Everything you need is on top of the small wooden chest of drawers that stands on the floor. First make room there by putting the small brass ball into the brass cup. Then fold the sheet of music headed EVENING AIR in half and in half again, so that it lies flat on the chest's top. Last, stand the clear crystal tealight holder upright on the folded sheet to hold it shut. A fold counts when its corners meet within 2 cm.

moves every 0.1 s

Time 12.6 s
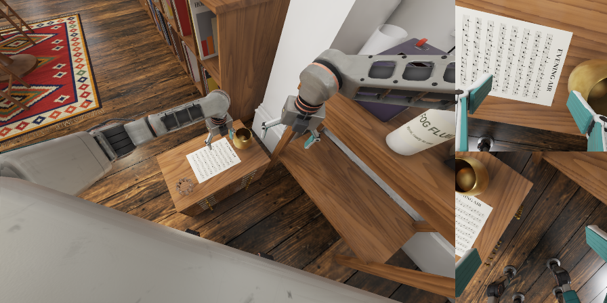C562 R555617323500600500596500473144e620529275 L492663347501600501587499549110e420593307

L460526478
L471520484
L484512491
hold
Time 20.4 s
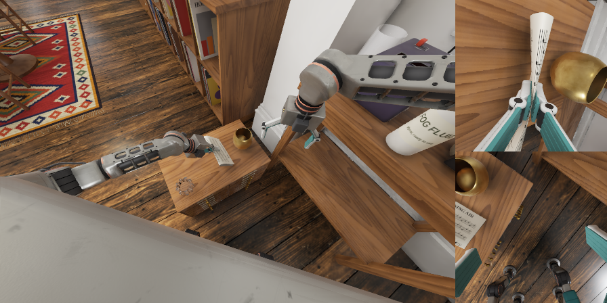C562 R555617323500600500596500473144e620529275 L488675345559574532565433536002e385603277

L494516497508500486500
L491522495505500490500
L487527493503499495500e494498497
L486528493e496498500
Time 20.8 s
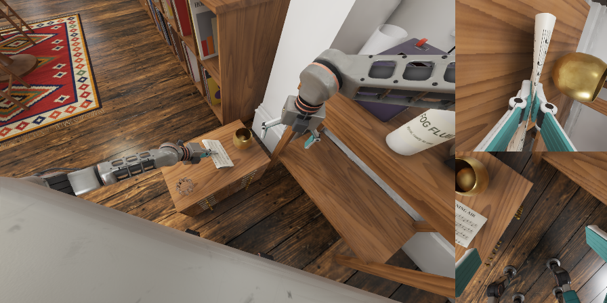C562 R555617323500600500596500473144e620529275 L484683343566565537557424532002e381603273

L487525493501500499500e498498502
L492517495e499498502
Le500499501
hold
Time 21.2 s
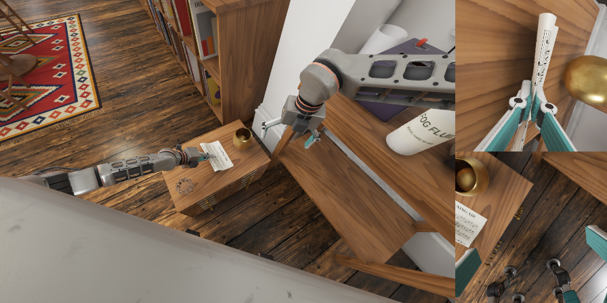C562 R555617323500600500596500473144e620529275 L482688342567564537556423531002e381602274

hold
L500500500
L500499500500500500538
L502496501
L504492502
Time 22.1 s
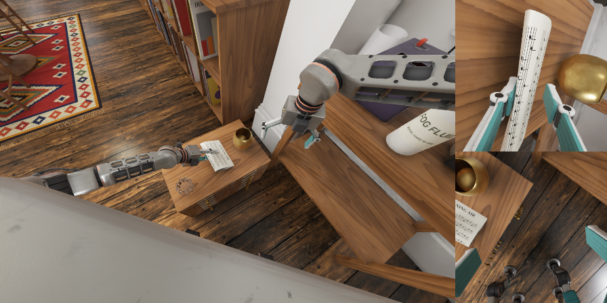C562 R555617323500600500596500473144e620529275 L483685343567564537556424532040e381602273

L489492494
L477486488
L470481484501502503500
L471480483501504507500
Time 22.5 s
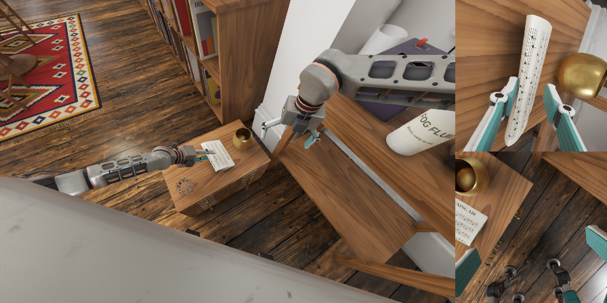C562 R555617323500600500596500473144e620529275 L478681339566565537557424531040e375599270

L478483487502508512500e478480500
L485486491503511515500
L492488496504513517500
L497490498504515518500
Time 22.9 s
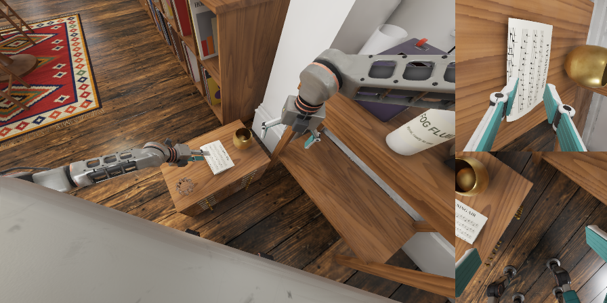C562 R555617323500600500596500473144e620529275 L472676336561572533569432523040e369593271

L501494500503517516500
L502498501502519514500
L503500502501520513500
L503501502501521512500
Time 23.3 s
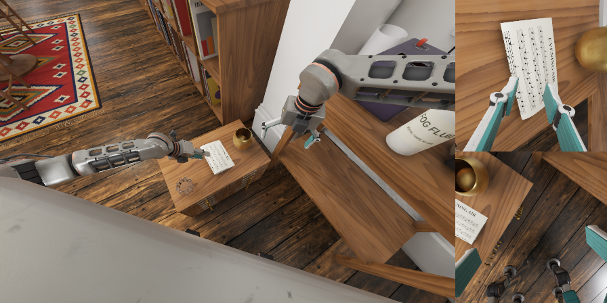C562 R555617323500600500596500473144e620529275 L472674336552582525584445505040e371591279

L504501502501521512500
L504503501502521512500
L504502501502521511500
L504502501501521511500
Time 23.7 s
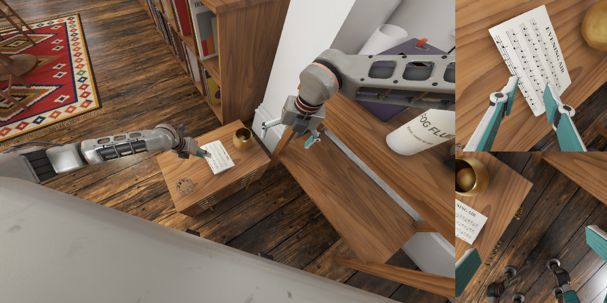C562 R555617323500600500596500473144e620529275 L473675336544589514589459479040e376589287

L503502502501520512500
L504502502501520512500
L503503502502520512500
L503502502501521512500
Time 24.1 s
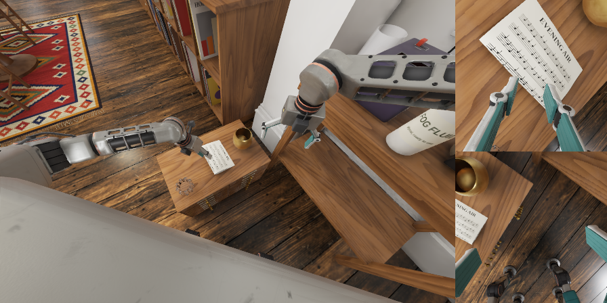C562 R555617323500600500596500473144e620529275 L474675337533594506586472457040e382589294

L503502502501521512500
L504502502501521512500
L503503502502520512500
L503503502502520511500
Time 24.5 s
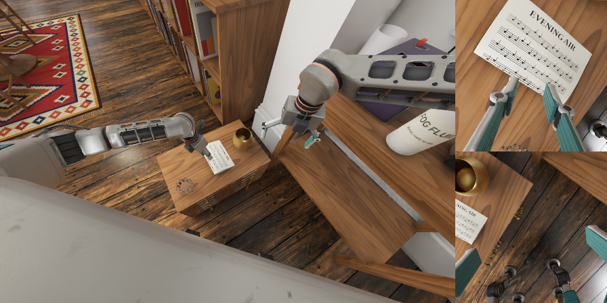C562 R555617323500600500596500473144e620529275 L475676338521598501576484437040e390589300

L503502502502521511500
L503502503501521512500
L503502502501521512500
L503502502501519511500
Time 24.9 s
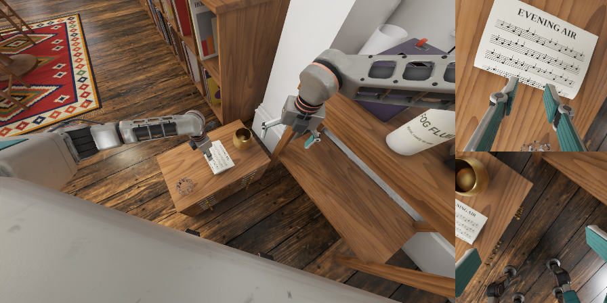C562 R555617323500600500596500473144e620529275 L476677338509600499561494421040e398588304

L501501502501513508500
L501500501501507504500
hold
L500500500
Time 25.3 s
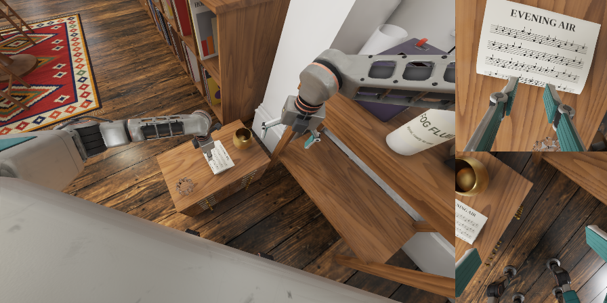C562 R555617323500600500596500473144e620529275 L477677339500600499549499413040e402588306

hold
L500500500500500500472
L500500500
hold
hold
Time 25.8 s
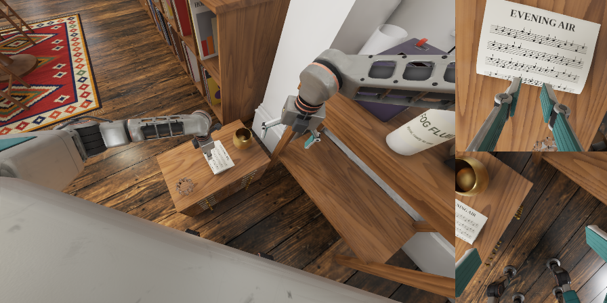C562 R555617323500600500596500473144e620529275 L477677339500600500549500413031e402588306

hold
hold
L500502500
L498511499
L496521498
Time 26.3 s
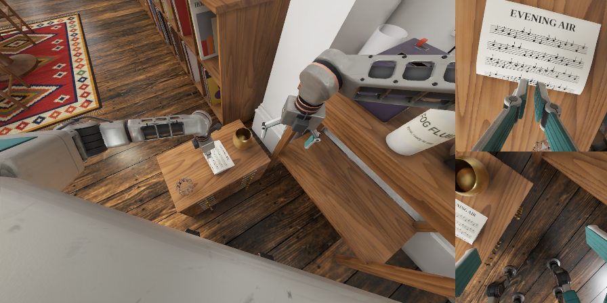C562 R555617323500600500596500473144e620529275 L477678339500600500549499413012e403589306

L495529497
L497531498
L499529499501501500500
L500525500
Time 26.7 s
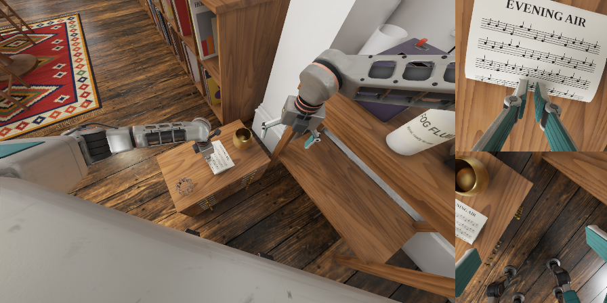C562 R555617323500600500596500473144e620529275 L476688338500600499549499413012e405593303

L500516500
L500508500
hold
hold
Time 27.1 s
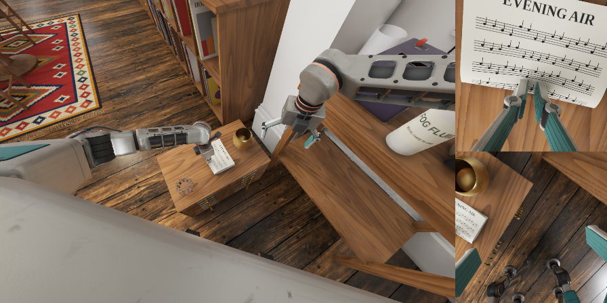C562 R555617323500600500596500473144e620529275 L476692338500600500548500412012e406594303

hold
hold
L500500500
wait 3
L500500500500500500540
L500500500500500500540
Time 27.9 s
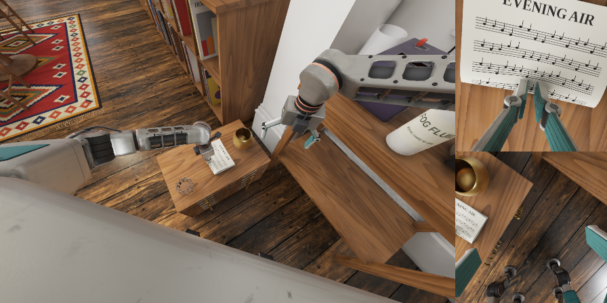C562 R554617323500600500596500473144e620529275 L476692338500600500548500412012e406594302

L500500500500500500540
L500501500500500500540
L500502499500500500540
L500501500500500500540
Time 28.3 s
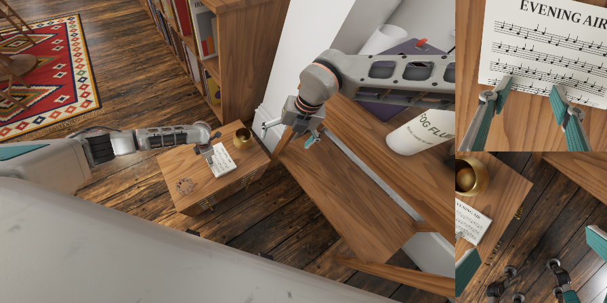C562 R555617323500600500596500473144e620529275 L476692338500600500548500412060e406594303

L500501500500500500540
L500499501500500500540
L500500500500500500535
hold
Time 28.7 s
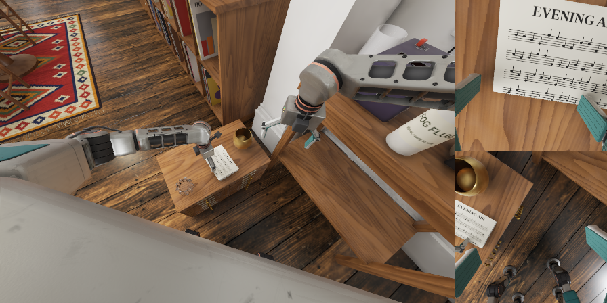C562 R555617323500600500596500473144e620529275 L476692338500600500548500412143e406594302

hold
L500500500
hold
L500503500
L500506500
L500510499
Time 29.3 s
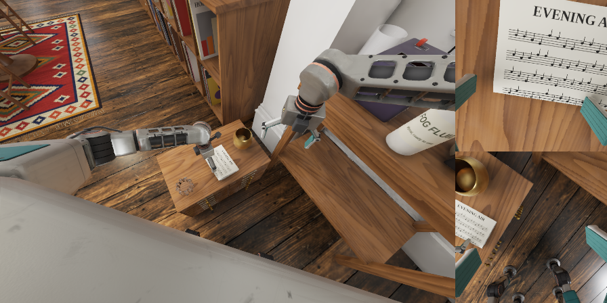C562 R555617323500600500596500473144e620529275 L476692338500600500548500412144e406594302

L500510499
L499510500
L499510500
L500508500
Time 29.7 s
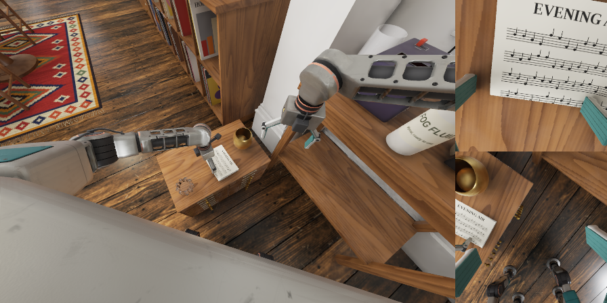C562 R555617323500600500596500473144e620529275 L475696338500600500548500412144e408596301

hold
hold
hold
L500495500
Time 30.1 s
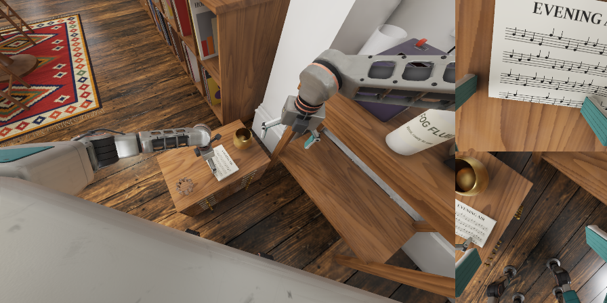C562 R555617323500600500596500473144e620529275 L476697338501600500548500412144e408596302

L500484500
L500480500
L500484501
hold
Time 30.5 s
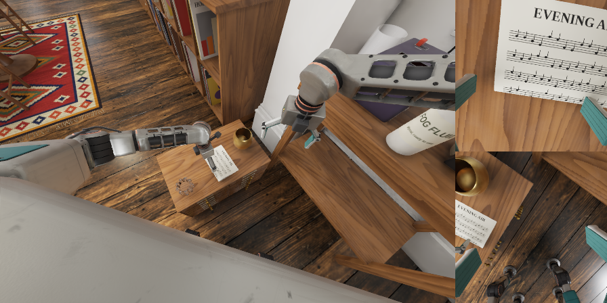C562 R555617323500600500596500473144e620529275 L476691338500600501548500412144e406594302

hold
hold
hold
hold
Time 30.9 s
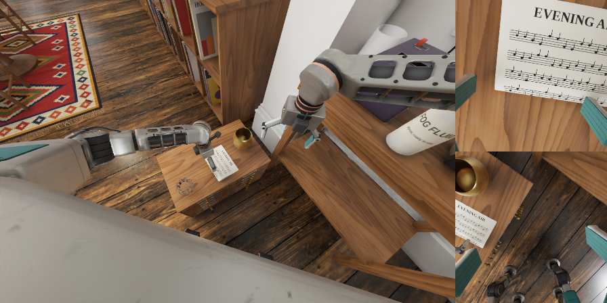C562 R555617323500600500596500473144e620529275 L475691338500600500548500412144e406594302

L505500494500498501481
L509499489500497501500
L513498484500497500500
L513498484499497500500
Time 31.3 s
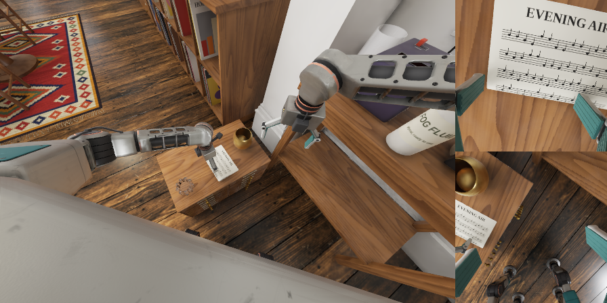C562 R555617323500600500596500473144e620529275 L478691335500600500550500414125e407595302

L513502484499497500500
L512506486
L508511490500498500500
L504513495
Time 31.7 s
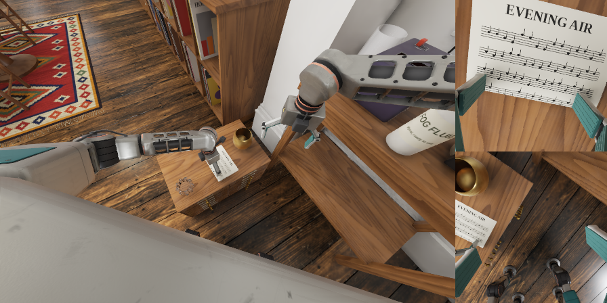C562 R555617323500600500596500473144e620529275 L482692330500600500553500415125e409597301

hold
hold
L500502500
hold
hold
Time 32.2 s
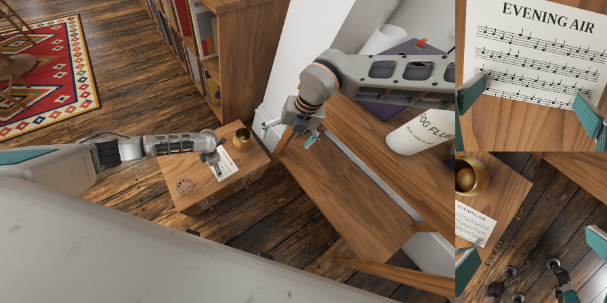C562 R555617323500600500596500473144e620529275 L482695330500600500553500416125e410598300

L500502500500500500490
L500502499500500500490
L500502500500500500490
hold
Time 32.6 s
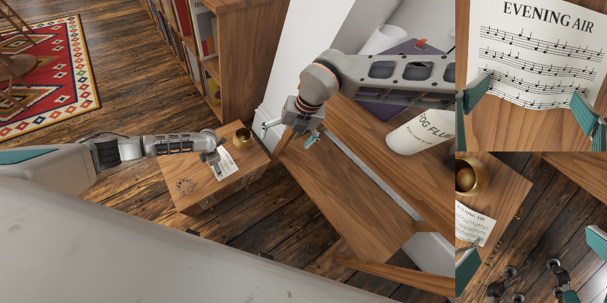C562 R555617323500600500596500473144e620529275 L483694330500600500554500416117e410598300

L499505499500500501490
L499504499500500501490
L499504499500500500490
L498505500500500500490
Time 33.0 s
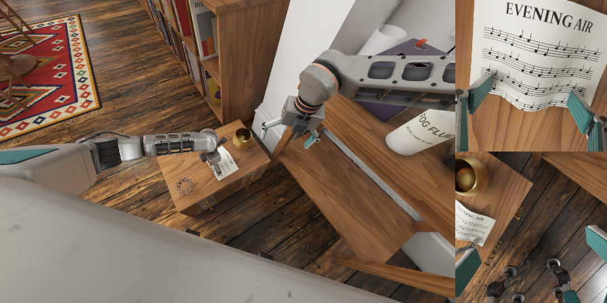C562 R555618323500600500596500473144e620529275 L483693330500600500554500416106e410598301

L498504500500500500490
L498505499500500501490
L498504499500500501490
L497504499500500501490
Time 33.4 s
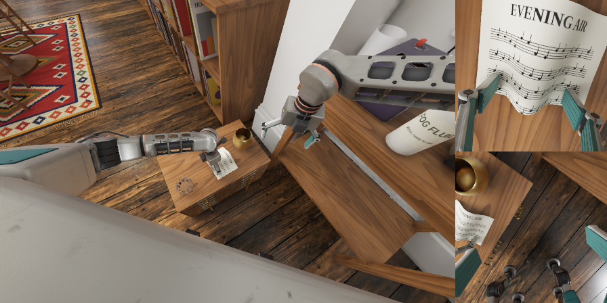C562 R554618323500600500596500473144e620529275 L483693330500600500553500415091e410597301

L497504500500500501490
L497504500500500501490
L497504500500500501490
L497504500500500500490
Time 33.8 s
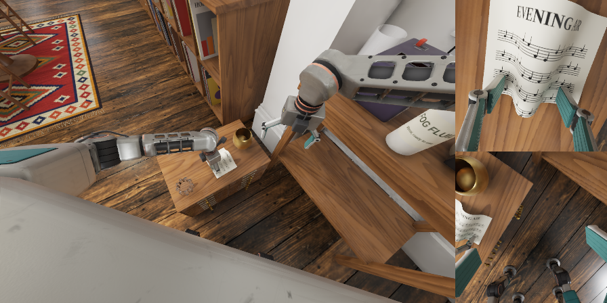C562 R554617323500600500596500473144e620529275 L483692330500600500553500415074e409597301

L497504500500500500490
L498504500500500501493
L498503499
hold
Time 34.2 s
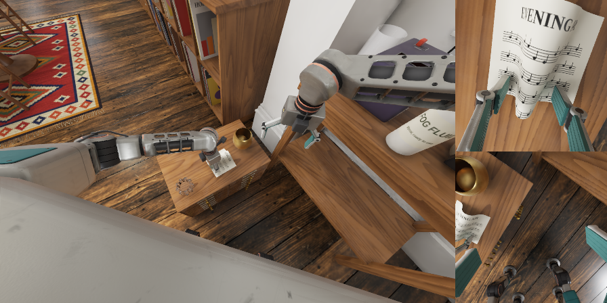C562 R554617323500600500596500473144e620529275 L483692330500600500554500416065e409597301

hold
hold
L498504499500500500490
L498504499500500500490
L498504499500500500490
